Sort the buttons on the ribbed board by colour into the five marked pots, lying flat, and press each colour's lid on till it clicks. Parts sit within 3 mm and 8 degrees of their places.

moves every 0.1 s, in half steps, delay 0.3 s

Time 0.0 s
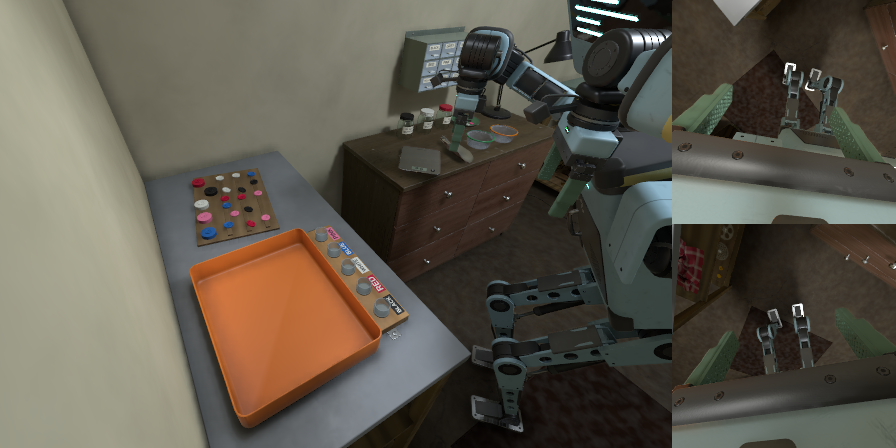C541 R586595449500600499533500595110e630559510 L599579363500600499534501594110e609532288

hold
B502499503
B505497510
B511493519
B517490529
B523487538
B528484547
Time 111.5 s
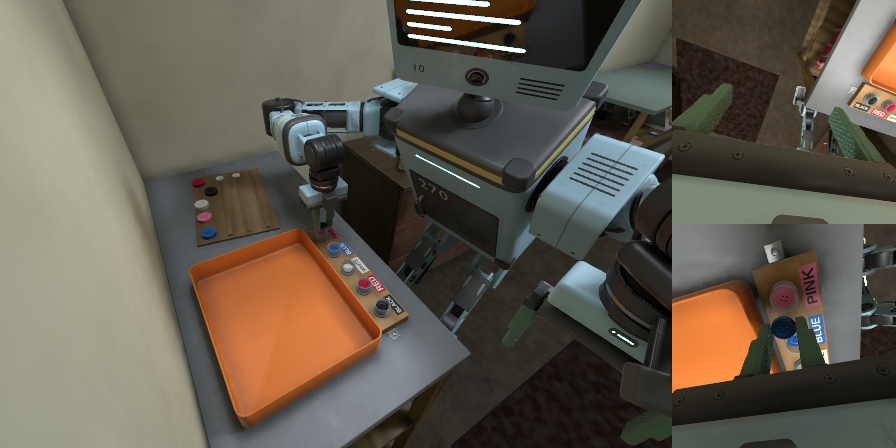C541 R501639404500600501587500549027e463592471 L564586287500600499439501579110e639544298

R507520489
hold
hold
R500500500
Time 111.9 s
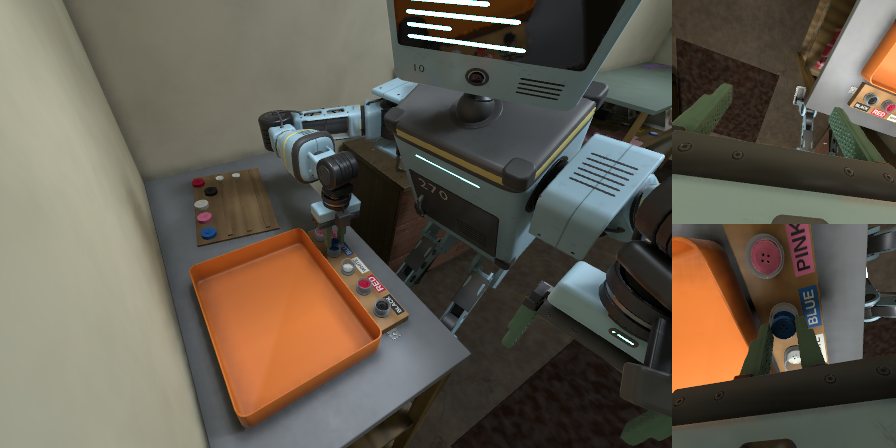C541 R505645398500600501587500549027e463596462 L564586287500600499439501579110e639544298

hold
hold
R500506500
R500510502500500500510
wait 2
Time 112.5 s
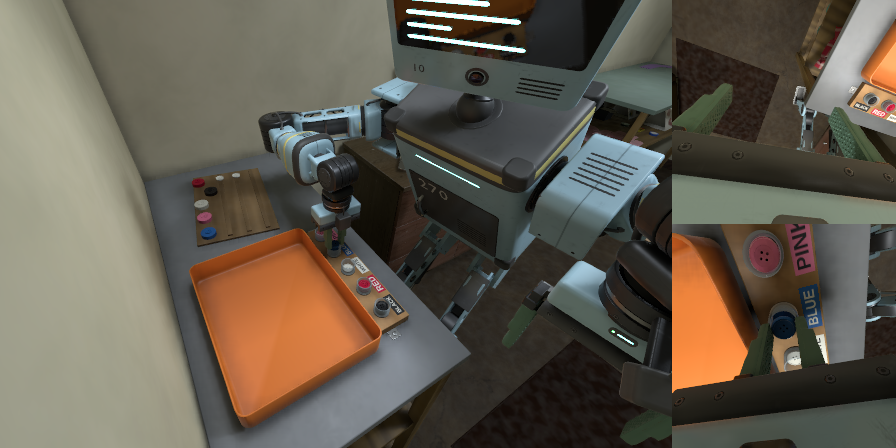C541 R505645397500600501587500549027e463597462 L564586287500600499439501579110e639544298

hold
hold
hold
R498488501
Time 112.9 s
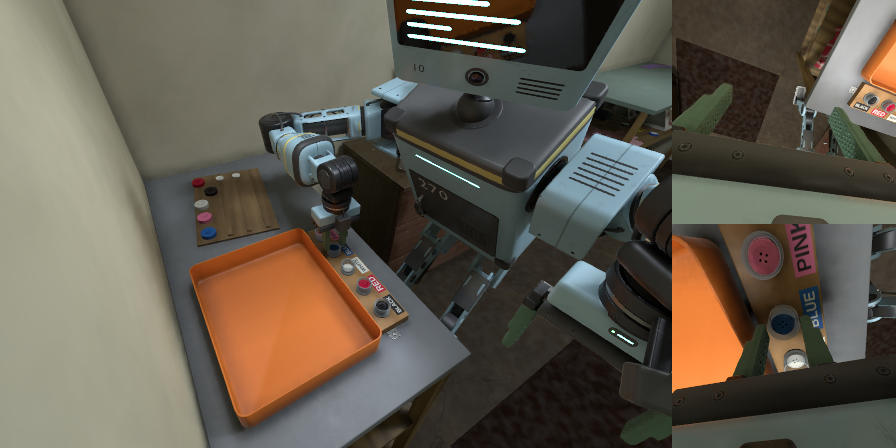C541 R505646398500600501587500549037e463597463 L564586287500600499439501579110e639544298

R492476508
R474466529e495472546
R454462553
R438468569
R429480577
R426488581
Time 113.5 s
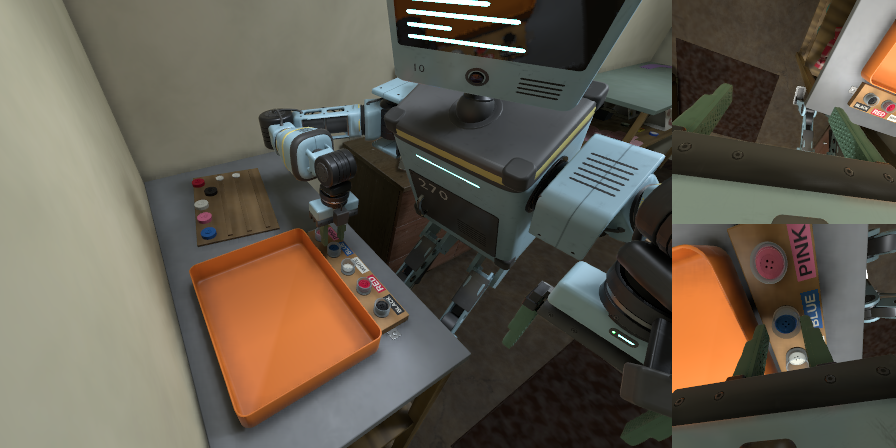C541 R501641402500600500587500549037e463592471 L564586287500600499439501579110e640543298

R426492583
R424496582
R424498582
R424500582
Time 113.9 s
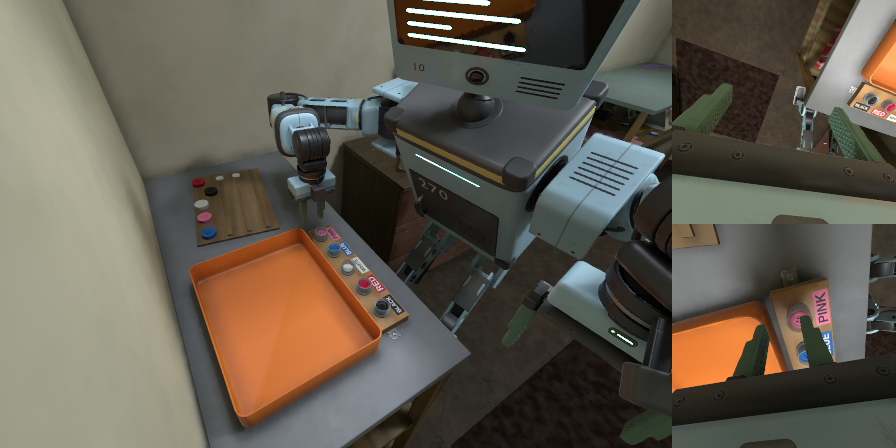C541 R484636420500600500587500549037e468590496 L564586287500600499439501579110e639544298

R426500583
R426500583
R424500582
R426500581502500500500
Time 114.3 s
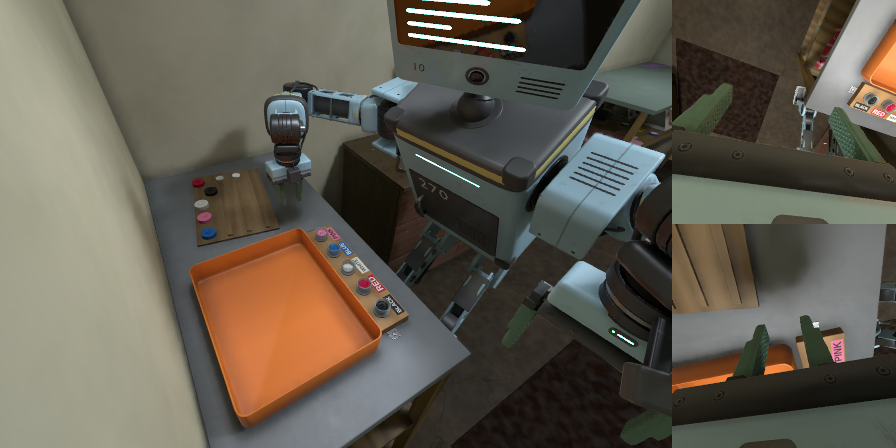C541 R470636436500600500587500549037e478588515 L564586287500600499439501579110e640544298

R424500582
R424500582
R425500580500500500500
R425500580
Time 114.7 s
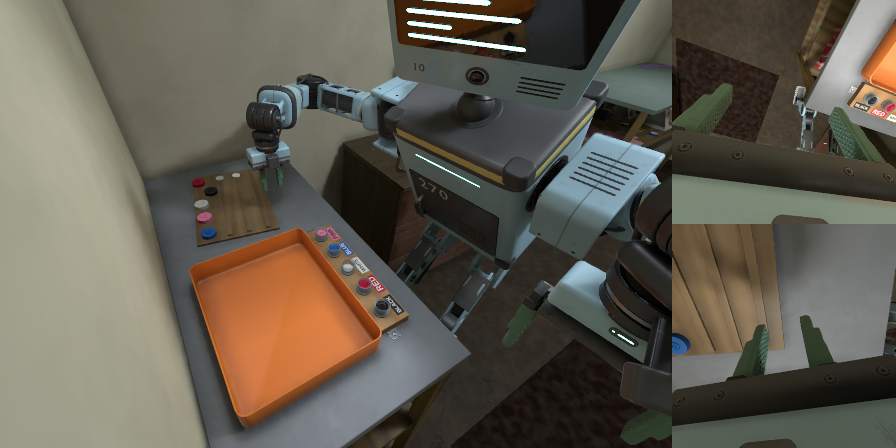C541 R451636456500600500587500549037e486586525 L564586287500600499439501579110e640544298

R426504583
R426510581
R427514579
R432522574
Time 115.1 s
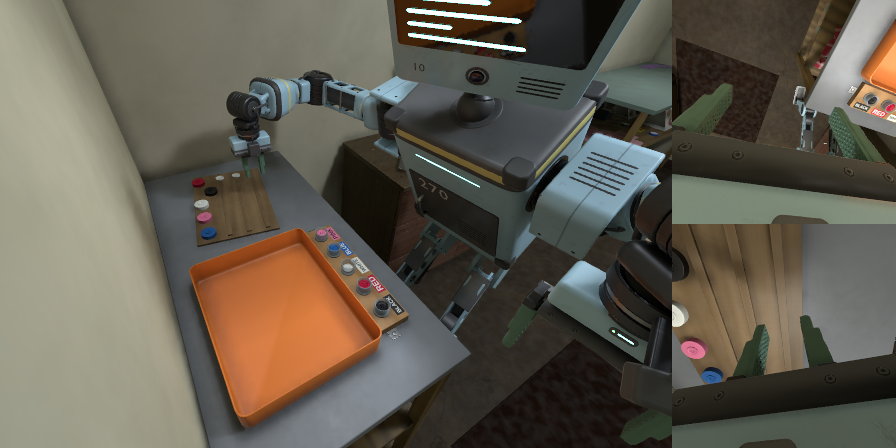C541 R437636471501600500587500549037e489585528 L564586287500600499439501579110e640544298

R439532565
R453540548
R470542532
R484534515
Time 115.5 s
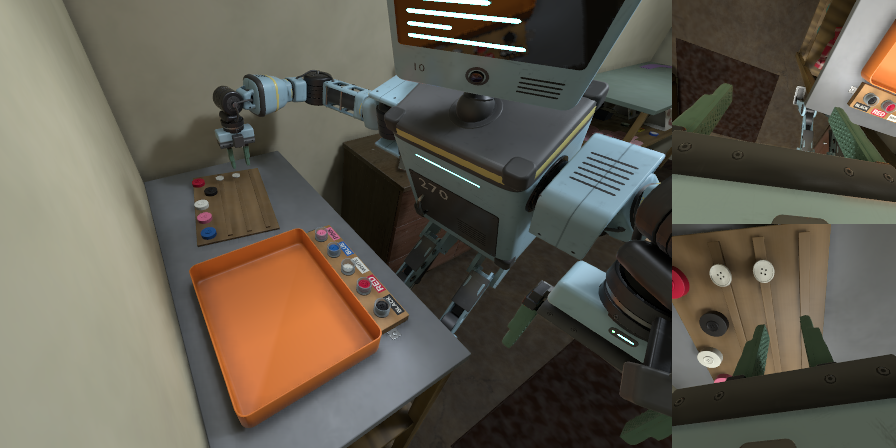C541 R421640488500600500587500549037e488586527 L564586287500600499439501579110e640544298

R493524504
R498512500
hold
hold
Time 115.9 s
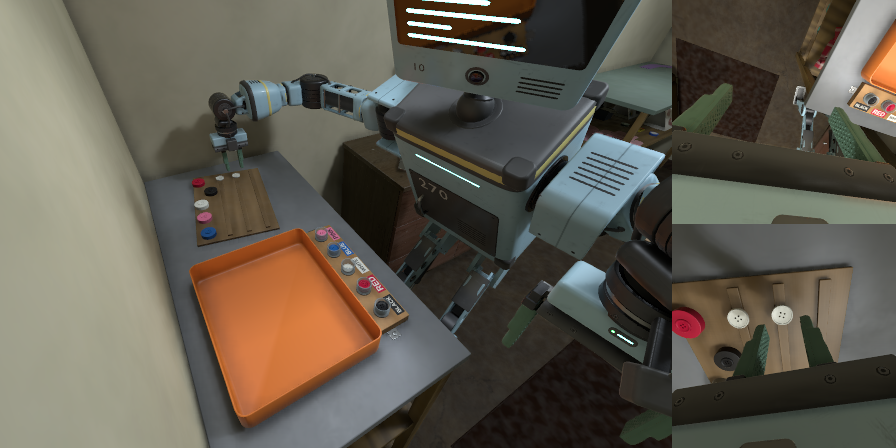C541 R415648494500600500587500549037e486588525 L564586287500600499439501579110e639544298

hold
R500514502
R500526502
R500528500
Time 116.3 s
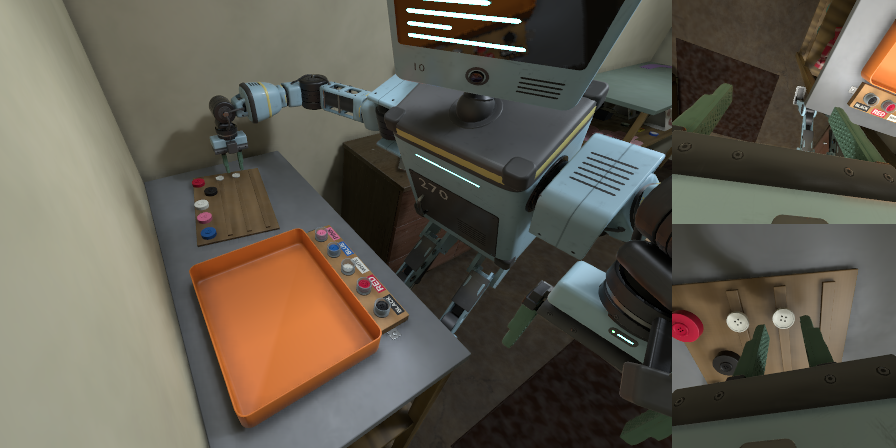C541 R415649494500600500587500549037e486588525 L564586287500600499439501579110e639543298

R500522498
R500514500
hold
hold
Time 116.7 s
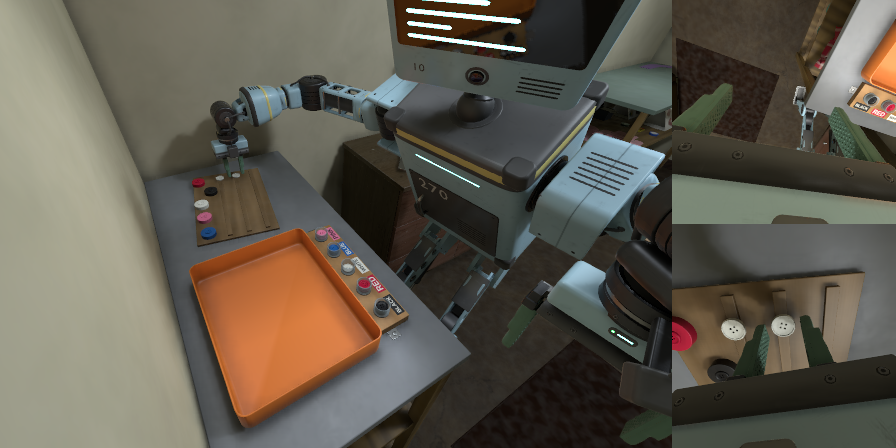C541 R415654494500600500587500549037e486589525 L564586287500600499439501579110e639543298

R500498498500500498485
hold
R498500500500500500500
hold
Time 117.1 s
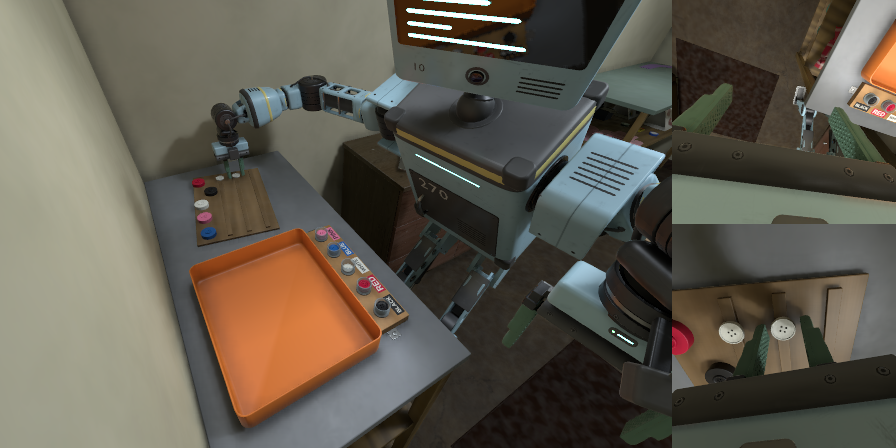C541 R415655494500600500587500549028e486589525 L564586287500600499439501579110e639543298

hold
hold
R502488499
R505472495
R514450485
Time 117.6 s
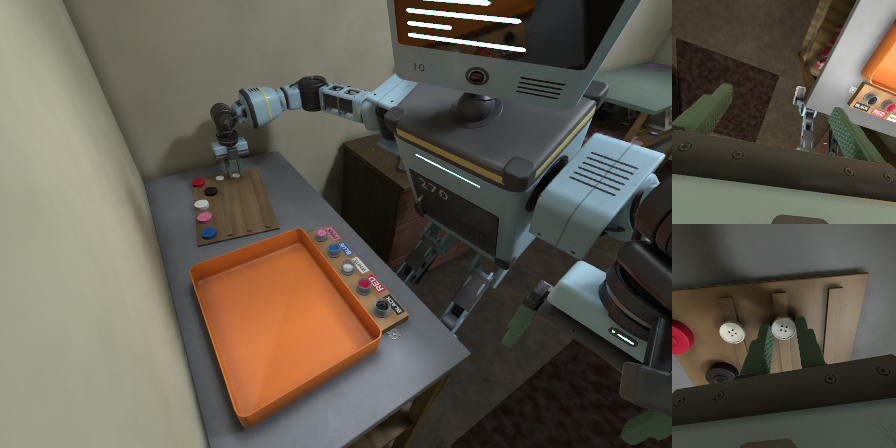C541 R415655494500600500587499549027e486589525 L564586287500600499439501579110e639543298

R526438471
R543438451
R559450434
R568464424
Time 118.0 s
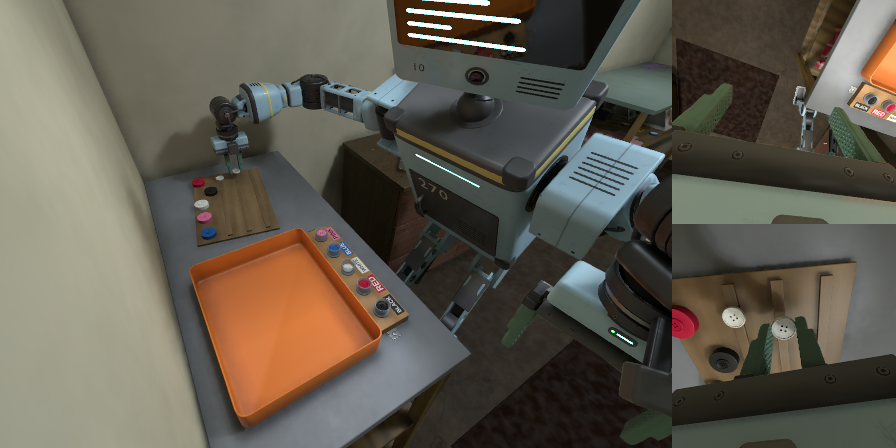C541 R418645491500600500587500549027e487587526 L564586287500600499439501579110e639543298

R569476420
R570488418
R572496419
R572498417
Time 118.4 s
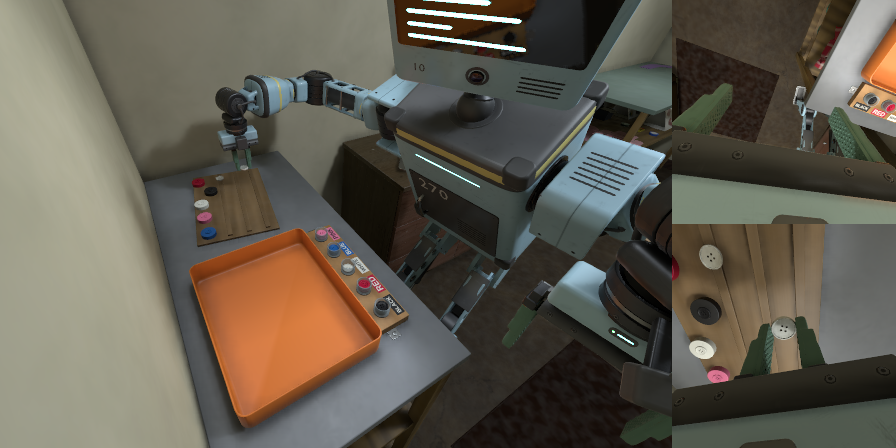C541 R432637475500600500587500549027e489586528 L564586287501600499439501579110e639543298

R572500417500500500500
R572502417
R572500419e467508465
R572500419498500500500
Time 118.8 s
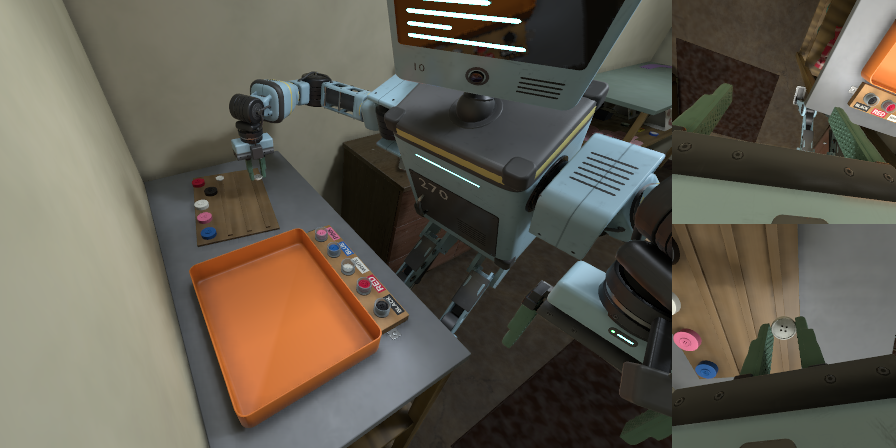C541 R450636455500600501587500549027e486587525 L564586287501600499439501579110e639543298

R570500418
R572502419
R572500417
R570500416
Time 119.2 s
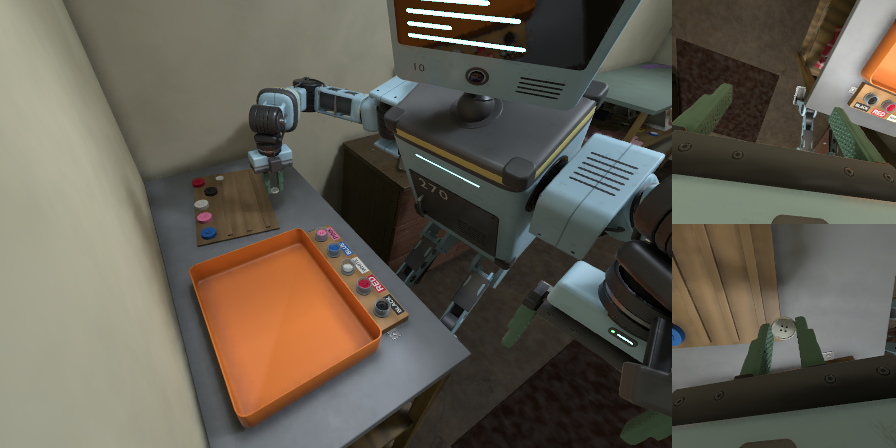C541 R463636440500600500587500549027e478590516 L564586287501600499439501579110e639544298

R572500417
R572500417e462514402
R572500417e468510395
R572502417e476512389
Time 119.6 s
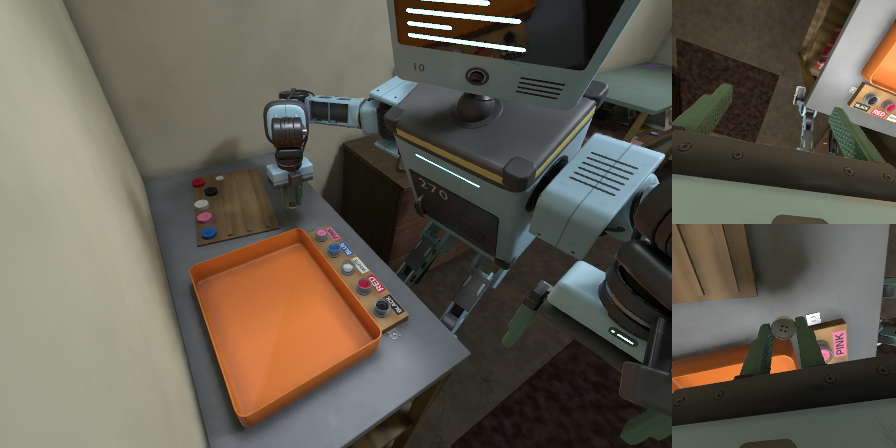C541 R481636420500600501587500549027e469595498 L564586287501600499439501579110e639543298

R572504417498500500500e485508387
R572506417e491490387
R570508418e499488386
R566512424e507500395
